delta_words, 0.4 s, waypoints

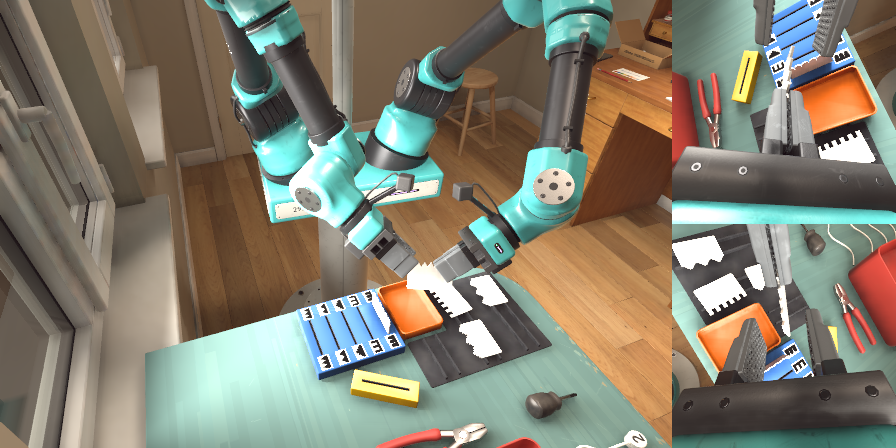R 112 508 509, 74 58 -35, -9 -43 -90, 40. L 180 516 497, -79 58 -20, 9 43 90, 2. Camera 676, 0 64 77, 100 1 0

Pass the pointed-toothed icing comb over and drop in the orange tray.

R right 19 down 13 near 9 tipaway 0 close 18 L right 0 close 1
